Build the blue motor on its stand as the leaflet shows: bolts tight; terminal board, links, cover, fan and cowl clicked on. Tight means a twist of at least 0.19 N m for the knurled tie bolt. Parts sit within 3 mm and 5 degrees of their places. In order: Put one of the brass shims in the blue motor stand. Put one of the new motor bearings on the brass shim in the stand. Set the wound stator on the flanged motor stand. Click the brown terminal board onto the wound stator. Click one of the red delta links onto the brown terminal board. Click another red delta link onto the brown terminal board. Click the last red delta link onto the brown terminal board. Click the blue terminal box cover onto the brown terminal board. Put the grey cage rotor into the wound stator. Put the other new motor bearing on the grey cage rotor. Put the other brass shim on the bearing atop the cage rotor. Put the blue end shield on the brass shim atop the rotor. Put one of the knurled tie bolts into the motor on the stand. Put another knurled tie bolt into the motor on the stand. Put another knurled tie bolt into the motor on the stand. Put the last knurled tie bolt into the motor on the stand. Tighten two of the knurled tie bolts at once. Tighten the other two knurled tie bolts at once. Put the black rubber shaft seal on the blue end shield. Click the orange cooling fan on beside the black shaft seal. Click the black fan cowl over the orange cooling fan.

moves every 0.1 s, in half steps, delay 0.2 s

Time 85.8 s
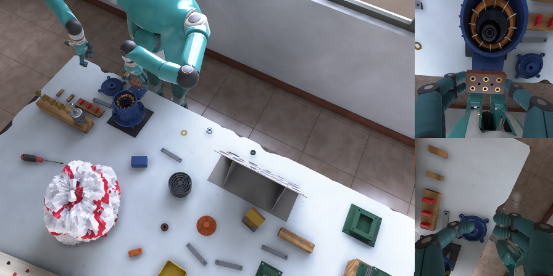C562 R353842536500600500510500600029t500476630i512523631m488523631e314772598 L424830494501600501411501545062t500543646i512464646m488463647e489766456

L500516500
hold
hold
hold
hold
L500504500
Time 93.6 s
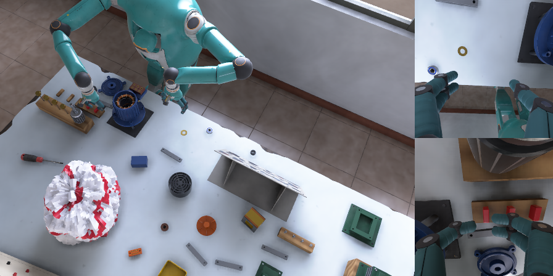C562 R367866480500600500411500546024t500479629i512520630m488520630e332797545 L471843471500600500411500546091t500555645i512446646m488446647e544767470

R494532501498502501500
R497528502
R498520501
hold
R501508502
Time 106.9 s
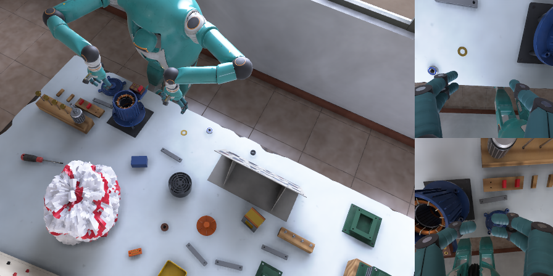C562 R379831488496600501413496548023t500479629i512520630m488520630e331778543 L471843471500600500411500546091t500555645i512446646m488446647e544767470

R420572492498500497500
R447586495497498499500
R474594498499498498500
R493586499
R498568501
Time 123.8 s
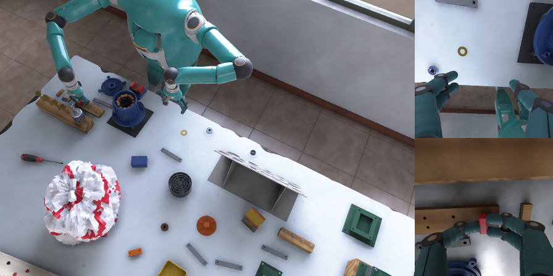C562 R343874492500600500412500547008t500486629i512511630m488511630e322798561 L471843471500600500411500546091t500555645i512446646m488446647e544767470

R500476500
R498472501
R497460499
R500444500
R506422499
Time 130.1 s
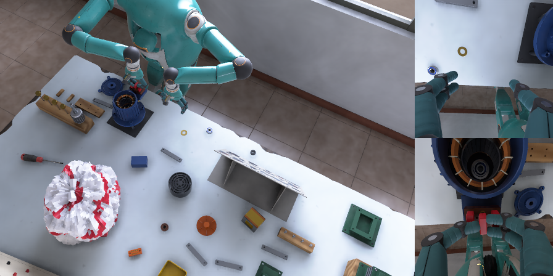C562 R422837495494600503410493544008t500486629i512511630m488511630e357782522 L471843471500600500411500546091t500555645i512446646m488446647e544767470

R500488500
R499494498
R499498498
hold
hold
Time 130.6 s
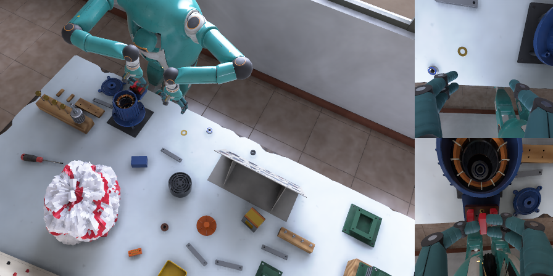C562 R422834495494600503410493544008t500486629i512511630m488511630e357780522 L471843471500600500411500546091t500555645i512446646m488446647e544767470

R500502500500500496500
R500506500500502491500
R500510500500504491500
R500512500499502494500
R500510500
R500506500
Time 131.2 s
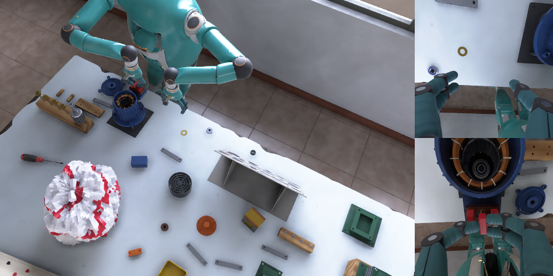C562 R422835495499600503411497545008t500486629i512511630m488511630e355782523 L471843471500600500411500546091t500555645i512446646m488446647e544767470

R500504500
R500506500
R501506502
R500500500
hold
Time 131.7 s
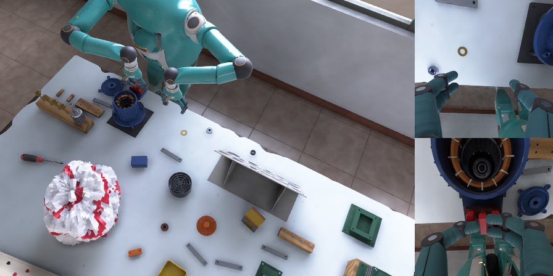C562 R422837495500600502411499545008t500486629i512511630m488511630e354783524 L471843471500600500411500546091t500555645i512446646m488446647e544767470

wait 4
Ri500496498
Rt500502499i500498499m500498499
Rt500499500i500501500m500501500
Rt500498500i500502500m500502500
Rt500497500i500502500m500502500
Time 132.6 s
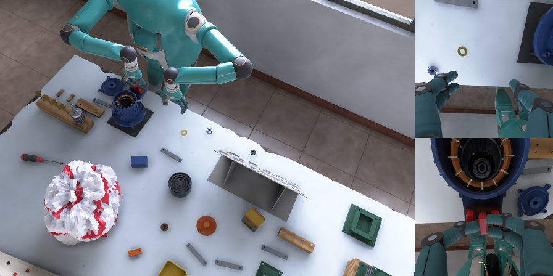C562 R422837495500600502411499545008t500486629i512511630m488511630e354783524 L471843471500600500411500546091t500555645i512446646m488446647e544767470

Rt500498500
Rm500501500
R502496499
R502492499497500499500t500501501i500499501m500499500
R502492499496500500500t500505501i500496501m500495500
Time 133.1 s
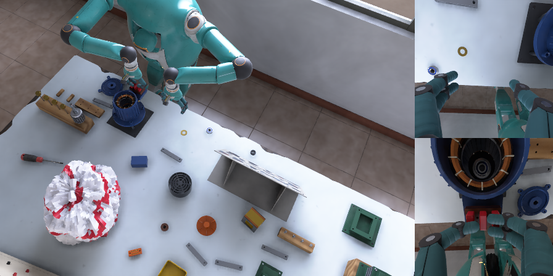C562 R422837495500600502411499545012t500484628i512513630m488513630e354783524 L471843471500600500411500546091t500555645i512446646m488446647e544767470

R500496500497500499500
Rt500505500i500495500m500495500
Rt500504500i500495500m500495500
Rt500504500i500495500m500495500
Rt500504500i500496500
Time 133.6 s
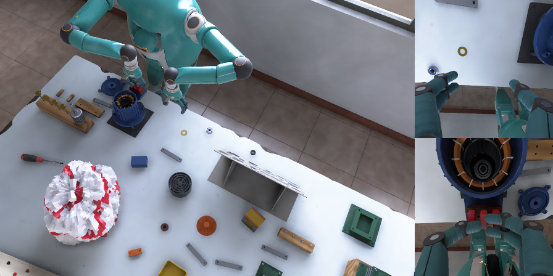C562 R422836495500600500411500545004t500488629i512510631m488509630e354783524 L471843471500600500411500546091t500555645i512446646m488446647e544767470

Rt500504500
Rt500503498i500497498m500497499
Rt500510492i500490494m500491494
Rt500517486i500484489m500485490
Rt500516487m500485490
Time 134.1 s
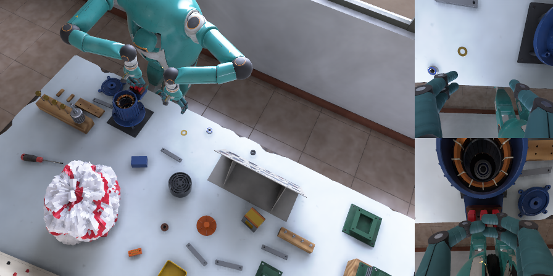C562 R422836495500600500411500545000t500494630i512505631m488505630e354783524 L471843471500600500411500546091t500555645i512446646m488446647e544767470

R500504500t500511493i500491495m500491495
R500510500t500503499i500497499m500497499
R500514500t500500501i500501500m500500501
R500514500t500498501i500503501m500503501
R500516500t500498501
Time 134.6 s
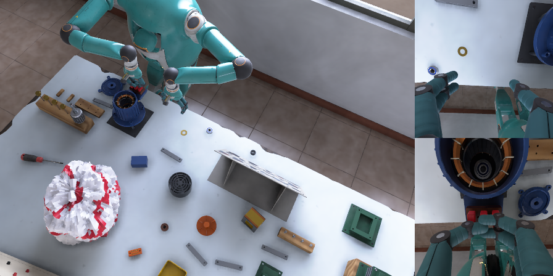C562 R422837495500600500411500545000t500497627i512500629m488501628e354783524 L471843471500600500411500546091t500555645i512446646m488446647e544767470

R498518501t500508495i500494497m500494497
Rt500515489i500488493m500488493
Rt500518486i500485491m500485491
hold
Rt500513490i500488493m500488493
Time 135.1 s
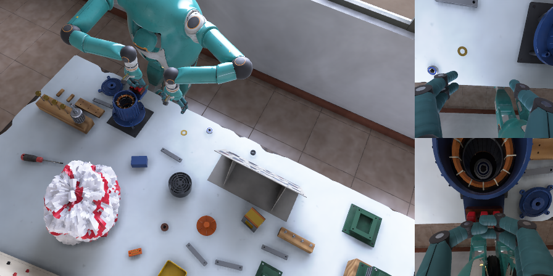C562 R422838495500600500411500545000t500498625i512501627m488501627e354784524 L471843471500600500411500546091t500555645i512446646m488446647e544767470

Rt500504499i500495499m500496499
Ri500496499
R503504498i500495499
R502496499i500495499
R502492499t500501499i500498500m500498500
R500490500t500492502i500507502m500507502
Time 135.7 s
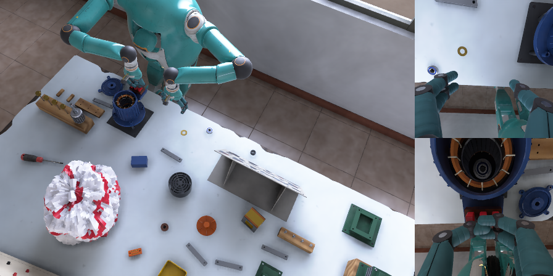C562 R422838495500600500411500545000t500501625i512499627m488499627e354784524 L471843471500600500411500546091t500555645i512446646m488446647e544767470

Rt500484504i500514503m500514503
R500498500t500483505i500516503m500516503
Rt500485504
Rt500494501i500507501
Rt500498500
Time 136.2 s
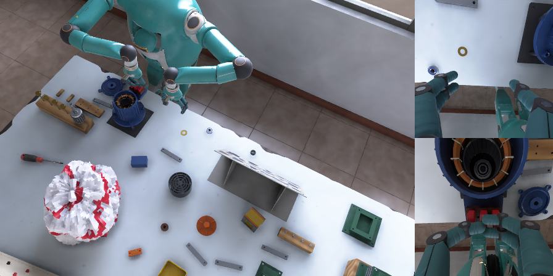C562 R422836495500600500411500545002t500489628i512509630m488509630e354783524 L471842471500600500411500546091t500555645i512446646m488446647e544767470

R500490500t500495500i500506500m500506500
R500478500
R491462505i500504500
R477448513m500501500
R446462530
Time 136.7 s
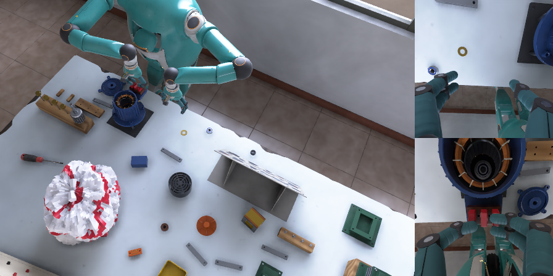C562 R422834495500600500411500545021t500480629i512519631m488519631e354782524 L471842471500600500411500546091t500555645i512446646m488446647e544767470

R415490549
R399510561
R395520563
R397526562
R399530561
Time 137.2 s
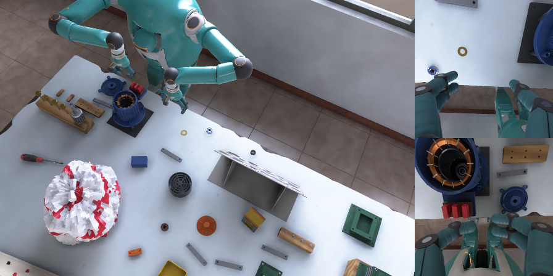C562 R405827505500600500411500545025t500478629i512520631m488520631e338778536 L471843471500600500411500546091t500555645i512446646m488446647e544767470

R400530560
R399530561
R400530558
R401530557
R413528553
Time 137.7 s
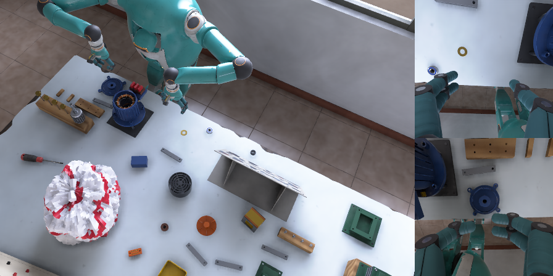C562 R377835522500600500411500545025t500478629i512520631m488520631e318781567 L471843471500600500411500546091t500555645i512446646m488446647e544767470

R427524545
R447516532
R467508518
R484504509
hold
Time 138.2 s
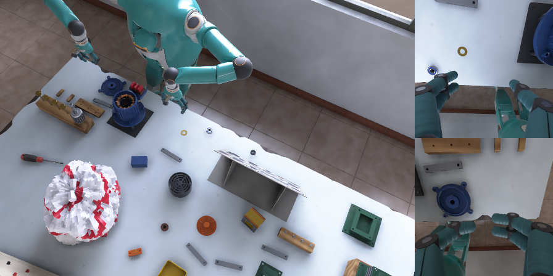C562 R355842535500600500411500545025t500478629i512520631m488520631e313776596 L471843471500600500411500546091t500555645i512446646m488446647e544767470

hold
hold
B503504501
B509512504
B514520507
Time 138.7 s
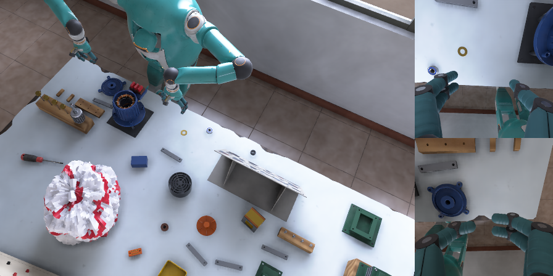C562 R353843537500600500411500545025t500478629i512520631m488520631e313775599 L471842471500600500411500546091t500555645i512446646m488446647e544767470

R502500492 B517524508
B517523508
B513517506
hold
hold
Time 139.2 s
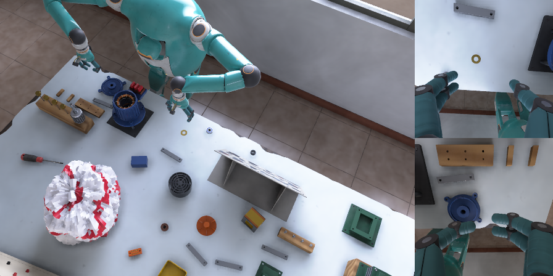C562 R360842521499600500409499543025t500478629i512520631m488520631e318775584 L480843458500600500410500544091t500555645i512446646m488446647e551767461

hold
hold
hold
hold
hold
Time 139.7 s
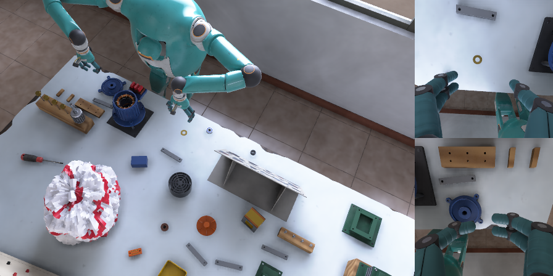C562 R360843521500600500409500542025t500478629i512520631m488520631e319775582 L480842458500600500410500543091t500555645i512446646m488446647e553767460

hold
Rt500499502i500501501m500502501
Rt500489511i500511510m500512510
Rt500470518i500531517m500531517
Rt500456515i500546515m500546515
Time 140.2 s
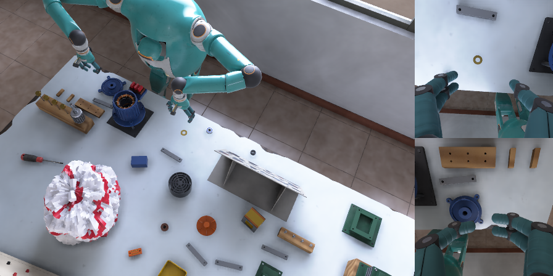C562 R360843521500600500409500542026t500478630i512521631m488521631e319775582 L480843458500600500410500543091t500555645i512446646m488446647e553767460

Rt500461507i500542506m500542506
Rt500473499
Rt500486498i500512498m500512498
hold
hold
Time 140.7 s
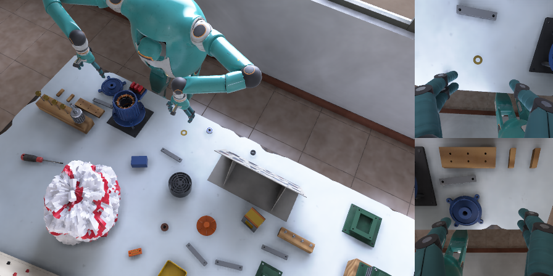C562 R360843521500600500409500542125t500429647i512571647m488571647e319775582 L480843458500600500410500543091t500555645i512446646m488446647e553767460

Rt500508500i500492500m500491500 L492500493500498500500
Rt500512500i500488500m500488500 L481498481500496500500
Rm500489499 L465496464500492500500
Rt500509499i500490499m500490499 L448494448500488500500
Rt500507499i500489499m500489499 L433492431500484500500
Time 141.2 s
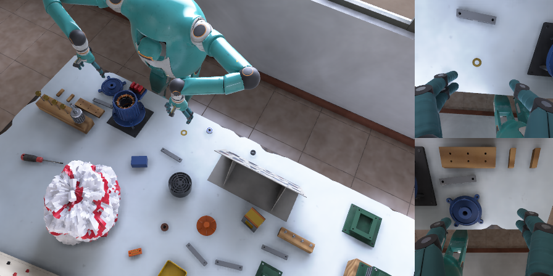C562 R360842521499600500409500542114t500434646i512565647m488564647e319775582 L477842455500600500409500541091t500555645i512446646m488446647e551767458

Rt500506499i500489499m500488500 L422490419500482500500
Rt500506500i500495500m500494500 L417490414500482500500e414514461
Rt500507500i500495500m500495500 L416490413498482501500e410510466
Ri500498500m500499500 L416490413498480501500e408510471
Rt500506501i500489500m500490500 L416492413497480499500
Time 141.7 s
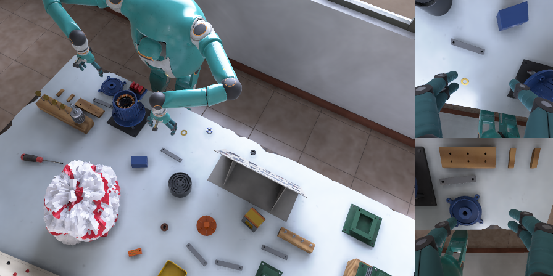C562 R360842521499600500409499542091t500444645i512552646m488551646e319775582 L457840435500600501404500527091t500555645i512446646m488446647e533772448

Rt500499500i500498500m500499500 L415496414497480499500
Rt500501500i500497500m500497500 L418510416498478501500
Rt500501499i500503500m500503500 L436546434498476501500
L459578456498478501500
L482590478496484502500
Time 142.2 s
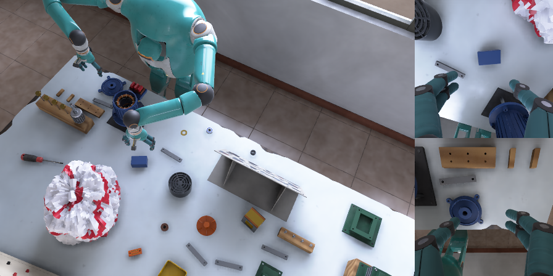C562 R360843521499600500409499542081t500448646i512546646m488547646e319775582 L434840412500600501400500507091t500555645i512446646m488446647e505776443

L496582493496488500500
L502560499
L500536500
L502516499
hold
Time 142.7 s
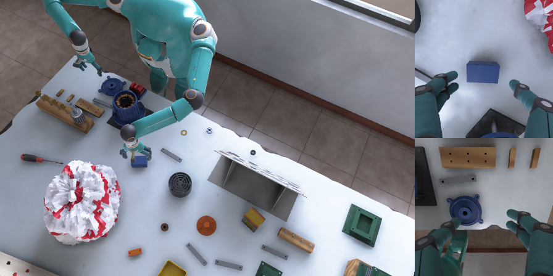C562 R360842521499600500409500542081t500450645i512548646m488548646e319775582 L431860408500600500400500495091t500555645i512446646m488446647e495787444

L500502500
hold
L500502500
L503508501
L503516501501500502500
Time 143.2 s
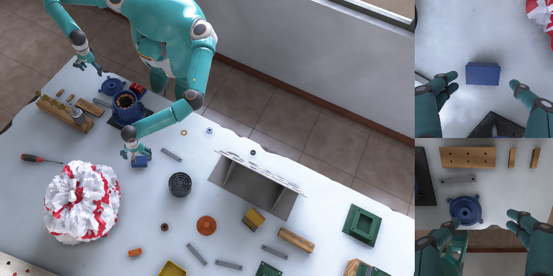C562 R360843521500600500409500542081t500450645i512548646m488548646e319775582 L431861408500600500400500495091t500555645i512446646m488446647e495788444

L503524501
L503532501500498500500
L503536501
L501534502
L500526500
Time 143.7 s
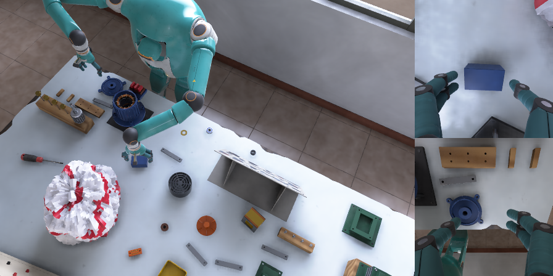C562 R360843521500600500409500542081t500450645i512548646m488548646e319775582 L431868408500600500400500495091t500555645i512446646m488446647e495791444

L500518500
L500510500
hold
hold
Lt500492500i500505500m500504500
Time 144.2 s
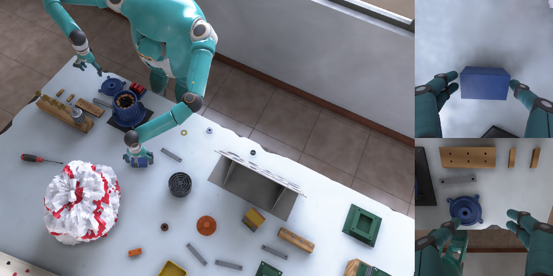C562 R360843521500600500409500542081t500450645i512548646m488548646e319775582 L431873408500600500400500495091t500555645i512446646m488446647e494795445

Lt500485500i500513500m500512500
hold
Lt500492500i500512500m500512500
Lt500499500i500505500m500504500
Lt500481498i500517499m500516499
Lt500464491i500528495m500527495
Lt500460488i500531494m500530494
Lt500456485i500536491m500535492
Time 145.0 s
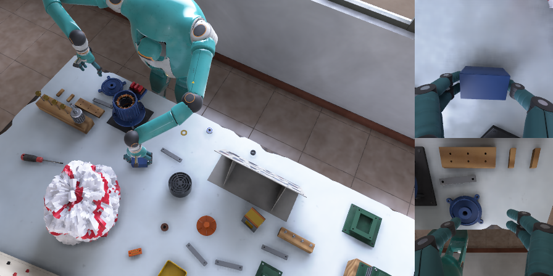C562 R360843521500600500409500542081t500450645i512548646m488548646e319775582 L432873408500600500400500495070t500544646i512457647m488457647e494794445

Lt500458486
L500500500t500460488i500535492m500533493
Lt500462489i500533493m500532493
Lt500463490m500531494
Lt500464490i500532493
Li500531493m500530494
Rt500505500i500495500m500495500 L500498500
Rt500513500i500487500m500487500 L500490500
L500478500t500465491i500531494
Rt500509500i500488500m500488500 L500458500502504499500
Rt500511500i500488500m500488500 L500438500502508499500
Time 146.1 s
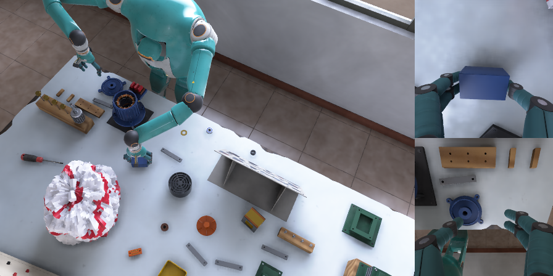C562 R360843521500600500409500542067t500457645i512541646m488541646e319775582 L432871408500600500400500495068t500543645i512457647m488457647e494794445

Rt500511500i500488500m500488500 L500414500500510500500
Rt500511500i500494500m500494500 L500400504500512500500
Rt500505500i500495500m500495500 L498392517502516499500
Rt500501500i500499500m500499500 L496394536502518499500
Rt500506498i500494499m500494499 L494408562502516499500
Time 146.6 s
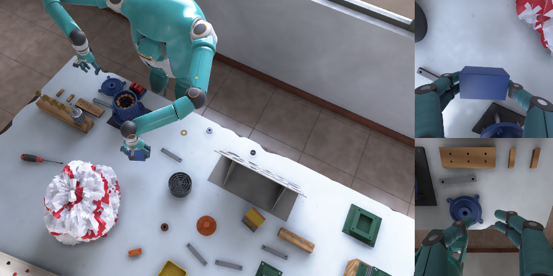C562 R360842521500600500409500542037t500472645i512527646m488527646e319775582 L431850409500600500400500503068t500543645i512457647m488457647e497784443

Rt500502500i500498500m500498500 L491424583502516499500
Rt500508498i500495499m500495499 L488440599502516499500
Rt500498501i500501501m500501501 L488454608503514501500
Rt500498501 L487466610504514500500e502476504
L486474613504514498500
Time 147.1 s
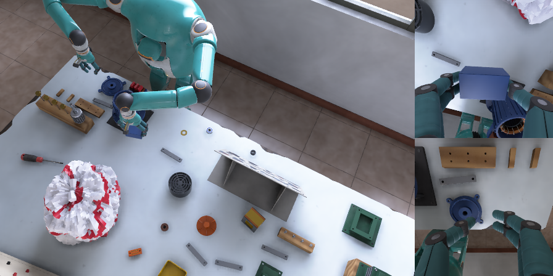C562 R360843521500600500409500542028t500478644i512522646m488522646e319775582 L429828430500600501402500519068t500543645i512457647m488457647e502772443

Ri500501500 L486480616502516499500
L487488619502516499500
L487492617503514501500
L487498615504514500500
L487500615504514498500
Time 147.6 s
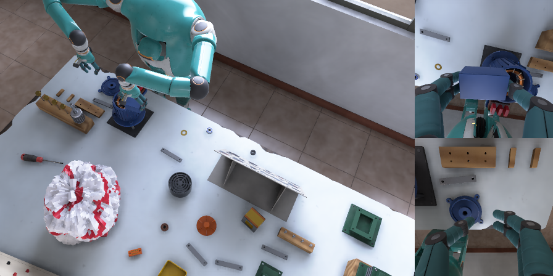C562 R360843521500600500409500542032t500475645i512524647m488524647e319775582 L426822461501600501406500533068t500543645i512457647m488457647e499767444

L488500612502514499500
L490502598503512501500
L492504576503510501500e454494511
L496510545502508499500
L498516519
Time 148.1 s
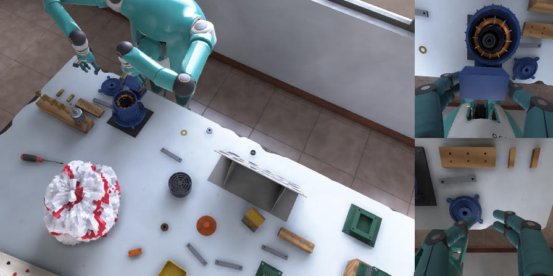C562 R360843521500600500409500542032t500475645i512524647m488524647e319775582 L423823490501600503410500544068t500543645i512457647m488457647e485767446

L498510505
L500504500
hold
hold
L500506500
L500514500
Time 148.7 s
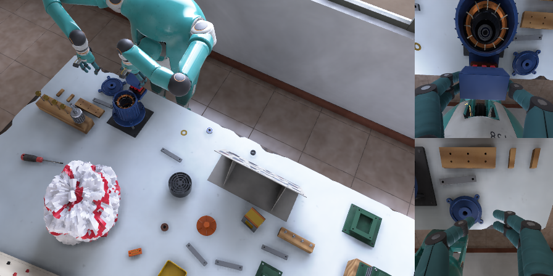C562 R360842521499600500409500542032t500475645i512524647m488524647e319775582 L423825495502600503412500547068t500543645i512457647m488457647e481767447

L500524500499498503500
L500528500
L500526500
L498518501500498500500
hold
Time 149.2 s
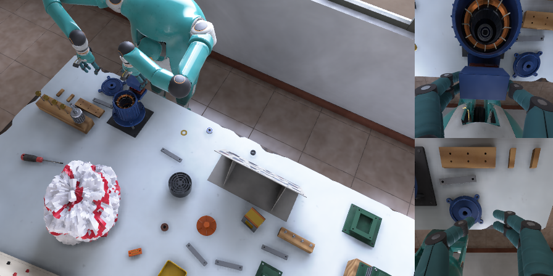C562 R360843521500600500409500542032t500475645i512524647m488524647e319775582 L423830494500600503411499546068t500543645i512457647m488457647e481770446

hold
hold
L502502499
L502508499498502501500
L501510502
L501510502
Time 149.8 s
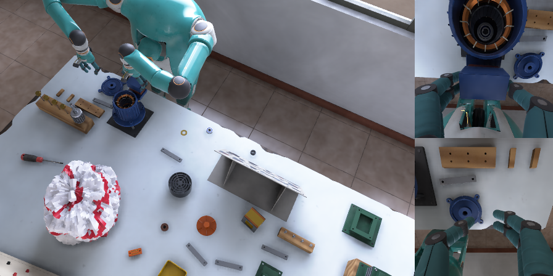C562 R360843521500600500409500542032t500475645i512524647m488524647e319775582 L423833494500600503411499545068t500543645i512457647m488457647e481771446

L500510500
L500512500
L500512500
L500510500
L500508500
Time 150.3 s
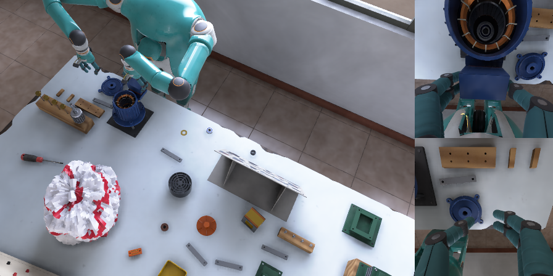C562 R360843521500600500409500542032t500475645i512524647m488524647e319775582 L423836495500600502411499546068t500543645i512457647m488457647e481774446

L500508500
L500506500
L500504500
L500504500
L500504500
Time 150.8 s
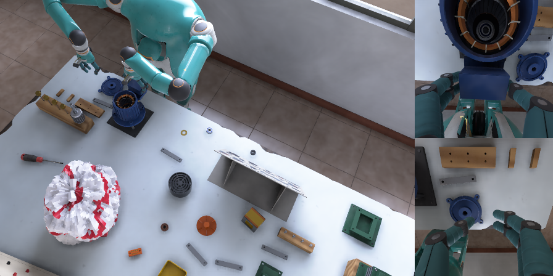C562 R360843521500600500409500542032t500475645i512524647m488524647e319775582 L423838495500600502411499546068t500543645i512457647m488457647e481775446

L500504500
L500506500
L500508500
L500500500
hold
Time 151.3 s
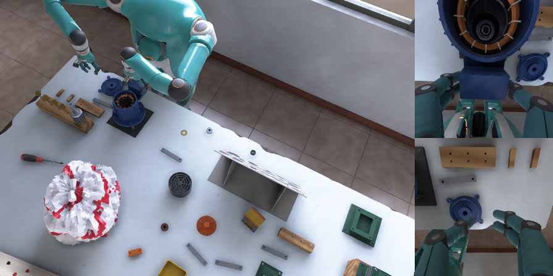C562 R361843521500600500409500542032t500475645i512524647m488524647e319775582 L423839495500600502411499546068t500543645i512457646m488457647e480775446

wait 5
L500504500
L500510500
L500514500
L500518500
L500520500i500530494m500529494
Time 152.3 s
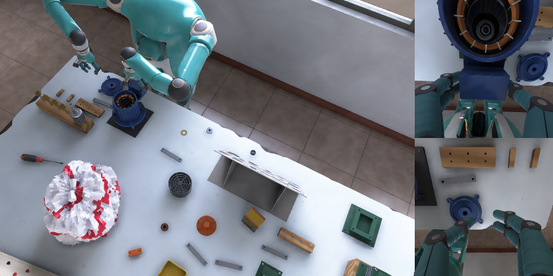C562 R360842521499600500409500542032t500475645i512524647m488524647e319775582 L423839495500600502411499546068t500543645i512457646m488457647e480775446

Lm500530494
L500518500t500466491
Lm500529495
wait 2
L500512500t500467492i500529495
L500506500
L500500500
L500496500
